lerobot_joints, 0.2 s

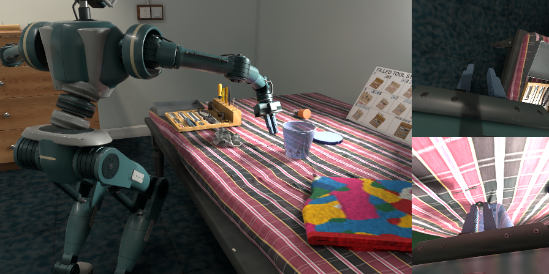R joints 68 60 -89 58 67 -91 -44, 414 -595 64, -36 -38 -85, 73 -69 0, 12. L joints 56 68 -58 118 65 -82 85, 459 314 182, 34 0 -94, 60 -77 22, 28. Torso joints 200. Base. Camera -1064 -846 575, 88 33 -34, 35 -94 0
{"right_j1.pos": 67.6, "right_j2.pos": 60.0, "right_j3.pos": -88.7, "right_j4.pos": 58.4, "right_j5.pos": 67.0, "right_j6.pos": -90.7, "right_j7.pos": -43.8, "right_grip.pos": 11, "left_j1.pos": 55.9, "left_j2.pos": 68.5, "left_j3.pos": -57.7, "left_j4.pos": 117.6, "left_j5.pos": 65.1, "left_j6.pos": -81.5, "left_j7.pos": 85.2, "left_grip.pos": 26, "t1.pos": 200.4, "forward.pos": 0.0, "left.pos": 0.0, "turn_left.pos": 0.0}

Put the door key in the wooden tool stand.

{"right_j1.pos": 69.0, "right_j2.pos": 60.2, "right_j3.pos": -87.2, "right_j4.pos": 67.9, "right_j5.pos": 67.3, "right_j6.pos": -97.3, "right_j7.pos": -35.4, "right_grip.pos": 0, "left_j1.pos": 55.9, "left_j2.pos": 68.5, "left_j3.pos": -57.7, "left_j4.pos": 117.6, "left_j5.pos": 65.1, "left_j6.pos": -81.5, "left_j7.pos": 85.2, "left_grip.pos": 26, "t1.pos": 200.3, "forward.pos": -0.2, "left.pos": -0.1, "turn_left.pos": 0.0}
